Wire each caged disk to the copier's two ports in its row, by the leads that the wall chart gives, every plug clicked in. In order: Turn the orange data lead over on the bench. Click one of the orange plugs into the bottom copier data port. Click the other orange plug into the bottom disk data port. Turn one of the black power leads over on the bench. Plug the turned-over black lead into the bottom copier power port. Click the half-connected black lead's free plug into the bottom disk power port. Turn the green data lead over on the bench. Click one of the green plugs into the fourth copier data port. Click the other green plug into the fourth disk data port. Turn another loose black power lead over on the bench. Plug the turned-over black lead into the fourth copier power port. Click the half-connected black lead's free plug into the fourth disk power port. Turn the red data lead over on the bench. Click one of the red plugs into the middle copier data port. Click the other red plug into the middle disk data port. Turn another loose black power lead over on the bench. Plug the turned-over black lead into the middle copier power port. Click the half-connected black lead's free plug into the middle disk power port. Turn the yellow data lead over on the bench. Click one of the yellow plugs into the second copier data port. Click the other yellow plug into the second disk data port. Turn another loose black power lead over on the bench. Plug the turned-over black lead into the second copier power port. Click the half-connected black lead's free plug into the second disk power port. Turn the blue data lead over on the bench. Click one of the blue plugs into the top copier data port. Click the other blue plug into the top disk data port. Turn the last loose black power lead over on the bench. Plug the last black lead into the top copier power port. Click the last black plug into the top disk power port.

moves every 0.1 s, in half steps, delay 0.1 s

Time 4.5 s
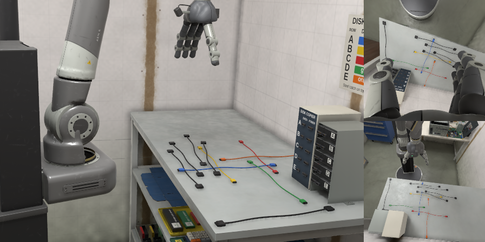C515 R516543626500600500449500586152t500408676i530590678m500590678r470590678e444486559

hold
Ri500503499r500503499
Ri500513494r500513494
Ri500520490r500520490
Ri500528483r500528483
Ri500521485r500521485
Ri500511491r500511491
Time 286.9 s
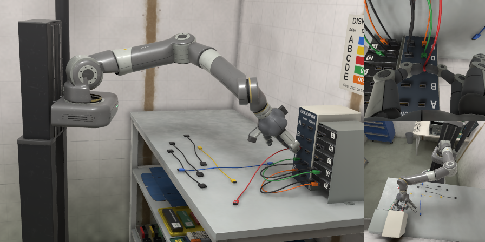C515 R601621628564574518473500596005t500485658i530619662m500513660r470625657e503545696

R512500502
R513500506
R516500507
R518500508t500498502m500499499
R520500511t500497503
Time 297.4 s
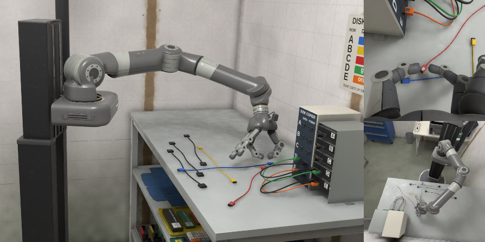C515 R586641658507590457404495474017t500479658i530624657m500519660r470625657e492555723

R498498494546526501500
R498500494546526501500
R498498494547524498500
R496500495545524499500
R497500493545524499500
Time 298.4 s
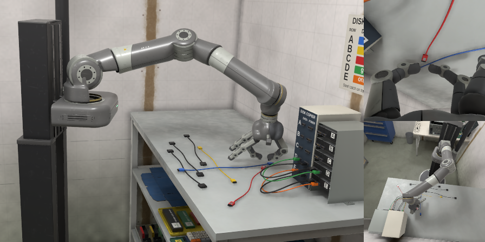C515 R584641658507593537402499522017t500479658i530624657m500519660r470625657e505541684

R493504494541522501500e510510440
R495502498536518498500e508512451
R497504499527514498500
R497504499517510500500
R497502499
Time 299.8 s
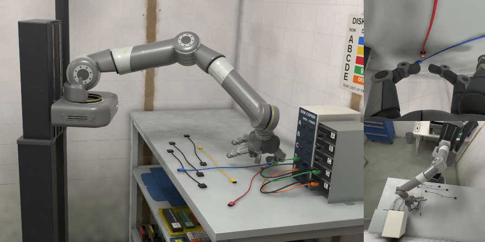C515 R583642658517575564408489538017t500479658i530624657m500519660r470625657e507544671

R500530500510502498500
R501530502508500499500
R501526502
R500518500
hold
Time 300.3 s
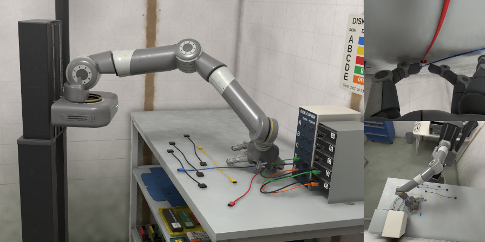C515 R584649658518570569408487537017t500479658i530624657m500519660r470625657e508550667

R498502501
hold
hold
Rt500504500m500496500
Rt500505500m500495500
Rm500495500
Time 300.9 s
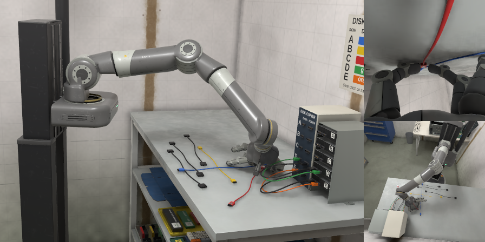C515 R583650658518570569408487538012t500481658i530624657m500517660r470625657e508550667

Rt500504500m500495500
Rt500504500m500495500
Rt500500499i500499501m500496498r500499501
Rt500503497i500495505m500491494r500494505
Rt500507495i500493506m500486491r500493506
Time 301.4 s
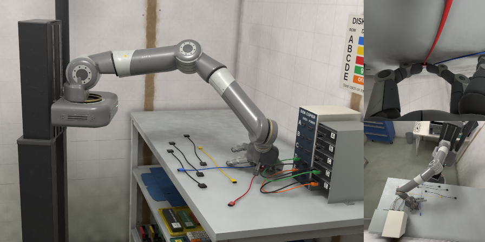C515 R583650658518570569408487538008t500483658i530623658m500514660r470623658e508550667

Rt500508495i500493506r500492506
Rt500509495i500492506m500486492r500492506
Ri500492506r500492506
Rt500510494r500492505
Ri500492506r500492505
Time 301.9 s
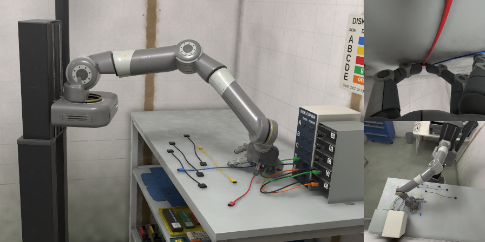C515 R583650658518570569408487538007t500483658i530618663m500513660r470612667e508550667

R502500499r500492505
R502492499i500492506r500492505
R501482497499502496500r500492505
R502466495499508496500i500492505r500493504
R501446491499514498500i500492505
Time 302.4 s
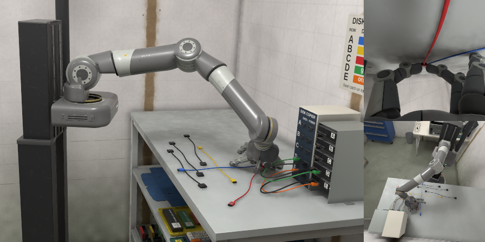C515 R584646658520571568409488540007t500483658i530609669m500513660r470599675e507546668

R502430484497522499500i500493504
R503418475496528500500i500493504
R503412471494532500500e474434543
R505412464494534500500i500496502e472442544
R510420455494536500500
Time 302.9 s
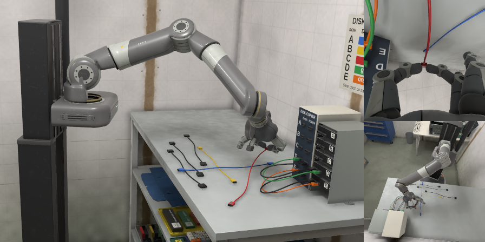C515 R585626651536573558422490561007t500483658i530601674m500513660r470597676e503531675

R515428446494536500500i500497501
R519448436492536501500
R522470431493536503500i500497501
R522496433494538502500
R524514443494536500500
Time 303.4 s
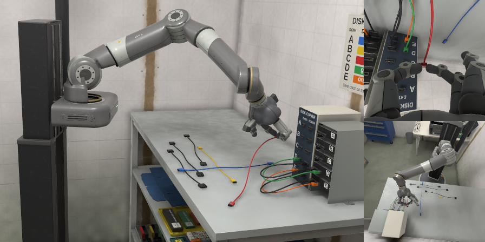C515 R590612632553577536451494587007t500483658i530596676m500513660r470597676e499524682

R529524465494532500500
R532526483494526502500
R531524496496518501500e510536526
R530518505497510499500
R522512506497504499500
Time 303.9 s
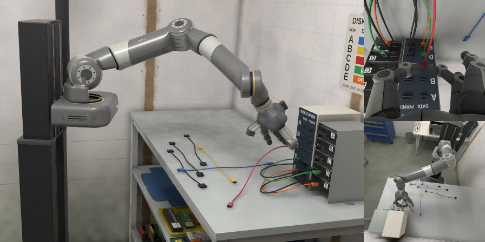C515 R598617627558579522469496595007t500483658i530596676m500513660r470597676e501531686

R513506506
hold
hold
hold
R502500499
R504500500500502500500
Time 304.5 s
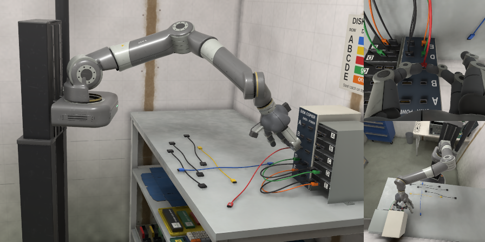C515 R601618628558579521471497596007t500483658i530596676m500513660r470597676e502534687

R505502502
R506502504497502499500
R507500506
R507500506
R505502502500502500500
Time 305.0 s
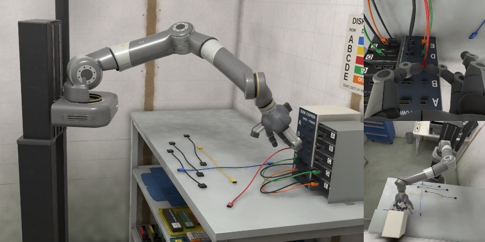C515 R602619629559578519472498596007t500483658i530596676m500513660r470597676e502535689

R504502500
hold
hold
hold
hold
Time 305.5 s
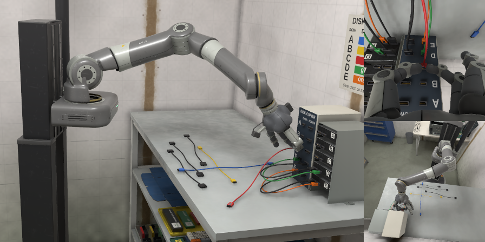C515 R603619629559578518473498596007t500483658i530596676m500513660r470597676e502535689

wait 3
R497498499
R497498499500498500500
R497498499
R497500499
R497500499
hold
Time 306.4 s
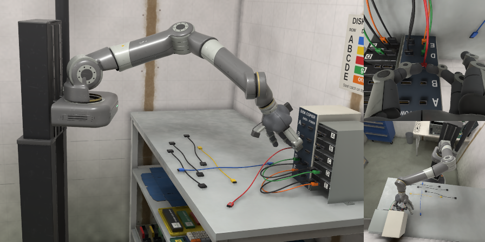C515 R602619629559578519472498596007t500483658i530596676m500513660r470597676e502535688

hold
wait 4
R500500500499498503500
R503500501
R505500502499500503500
R505500502
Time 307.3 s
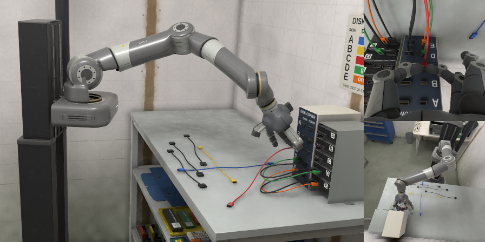C515 R603619629558580519471498596007t500483658i530596676m500513660r470597676e502535688

R505498502
R504498500
hold
hold
R500500500
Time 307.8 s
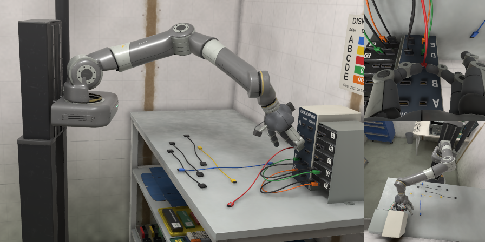C515 R604619629557580519471498596007t500483658i530596676m500513660r470597676e502536688

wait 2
Rt500505497m500493497
Rt500500501m500499500
Rt500498500m500501500
Rt500497500m500503500
hold
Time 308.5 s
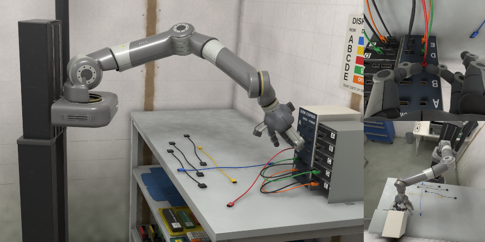C515 R604619629557580519471498596008t500482659i530596676m500514660r470597676e502536688

Rt500499500i500512494r500511494
R497500499499500498500i500519489r500516490
R491500499500502494500i500519488r500516490
R487500499502502488500i500516489r500515489
R486502497502500488500i500511491r500513490
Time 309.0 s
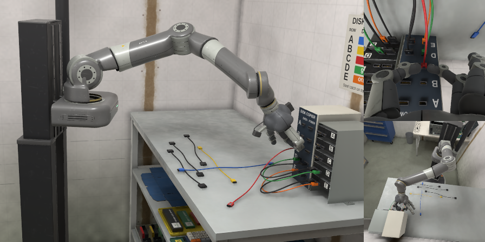C515 R603619629559579518472499596013t500480658i530612667m500516660r470611668e502535689

R489504494499500492500t500502499i500507494m500497499r500510492
R495504498t500507496i500500499m500490495r500501499
R498504501t500503498i500504496m500496498r500502498
R500508500t500507497i500502498m500490495r500496503
R499508498t500499501i500506494m500501501r500503498
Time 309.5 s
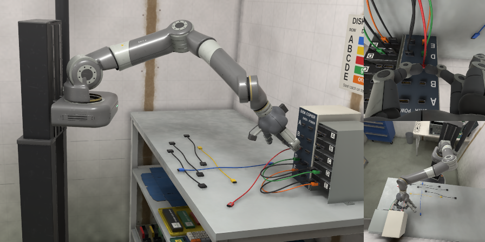C515 R601620628564575518472501596002t500484656i530618663m500510657r470622659e501534690

R500506500t500503499i500503497m500495498r500497503
R500504500t500498502i500509492m500506504r500503498
hold
Ri500508493m500506503r500504496
Ri500503497
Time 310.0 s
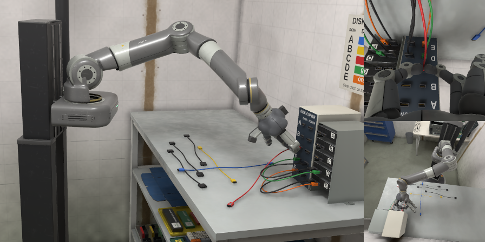C515 R601621628564575518472501596003t500485657i530622659m500511659r470622660e501534690

Rm500501500r500503497
Rr500505496
hold
Rr500503497
hold
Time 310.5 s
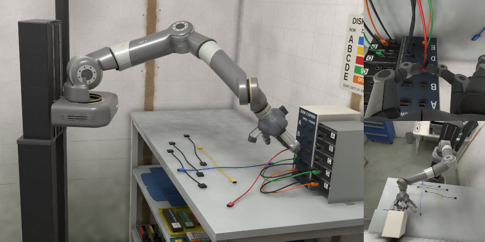C515 R601621628564575518472501596006t500484658i530625657m500514660r470625657e501534690

R503500501
R508500503
R512500504
R512500504
R516500507
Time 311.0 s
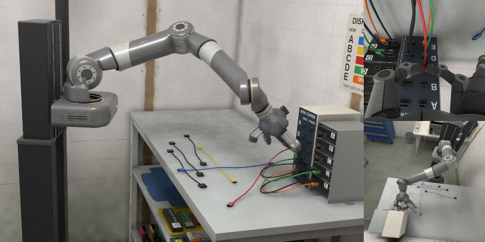C515 R602621628564575518472501596006t500485657i530625657m500514660r470625657e502535689

R518500508
R519498510t500498502
R520498511t500500501i500497503m500494497r500497503e503512503
R520498513t500502500i500493506m500490495r500493506
Rt500505499i500493506m500485492r500493506
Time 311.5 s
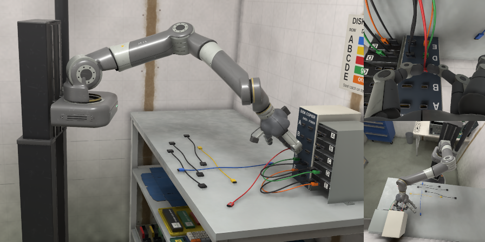C515 R603621628564575517473501596006t500486654i530624658m500516661r470624658e502536689

R518496512t500506499i500492506m500483491r500492506
R512496508i500492506r500492506
R504496505502500499500t500503501i500492506r500492506
R494494502i500492505m500487493r500492505
R487488501t500501501i500496502m500489493r500496502
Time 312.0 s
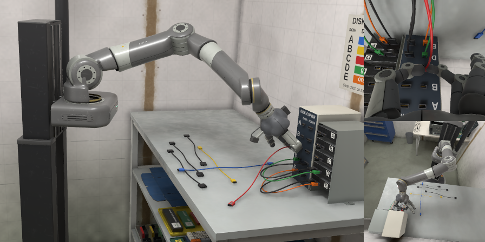C515 R603621628564575518473500596001t500489653i530613667m500513661r470613667e502536689

R485482495t500497502i500505496m500496496r500505496
R484480493t500493502i500514490m500505500r500514490
R487484494t500491502i500515489m500510502r500515489
R493494499t500492502i500510492m500510502r500510492
R498498501t500496501m500505501
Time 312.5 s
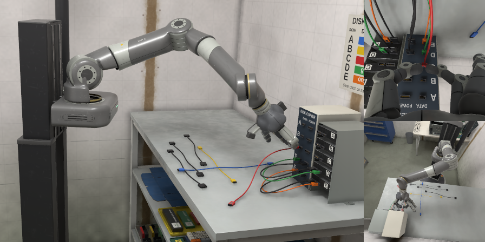C515 R599617628564574518473500596012t500481657i530622659m500516660r470622659e500531690

Rm500501500
hold
hold
hold
hold
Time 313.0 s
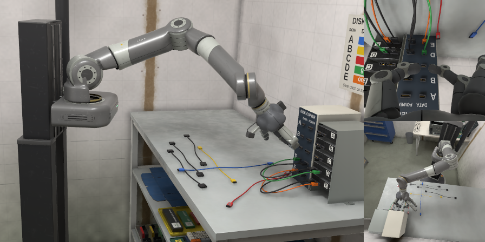C515 R599617628564574518473500596017t500479658i530624657m500519660r470625657e500531690

hold
hold
R489496500500498500500
R477490501499496503500
R464484506497490508500
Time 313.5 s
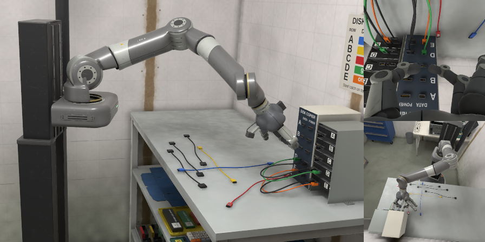C515 R597616628564575519472500596017t500479658i530625657m500519660r470625657e499529690

R452484511495482515500e489476500
R452486515494472522500e493480492
R454492521492466529500
R458498525489462530500
R464504529485458532500
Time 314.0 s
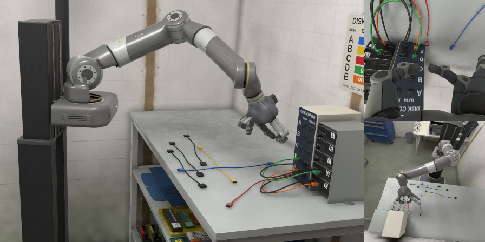C515 R585613632544586526450499587017t500479658i530625657m500519660r470625657e497524689

R470510534483458533500
R477514535480460532500
R484518541479458528500
R489522543478458526500
R498528542476460525500
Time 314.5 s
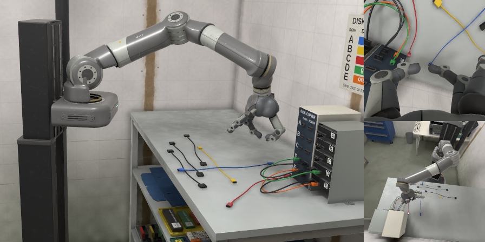C515 R577617642510598519421496561017t500479658i530625657m500519660r470625657e498528692

R504530542473460524500
R512532540471460520500
R520532533470460516500
R525532524469460515500
R528530517468460513500
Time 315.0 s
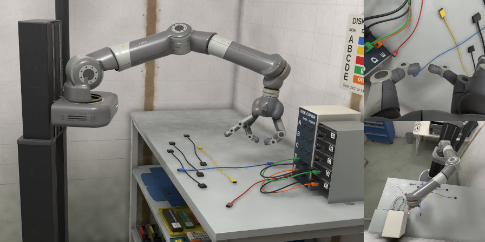C515 R579625651488599491405491529017t500479658i530625657m500519660r470625657e501541700

R530528510468460511500
R529528503466460507500
R527526498467460503500
R524522495466460501500
R522520491465460499500
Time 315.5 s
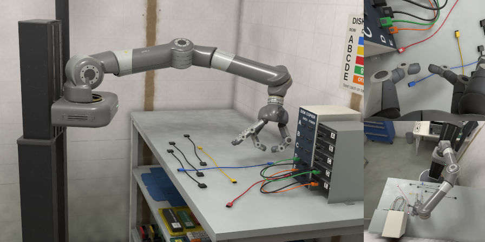C515 R587633652490590457401486494017t500479658i530625657m500519660r470625657e500554709

R522520489466460496500
R521518487465460495500
R518516486467460492500e461546570
R517516484468462491500e457546565
R519516482470464490500
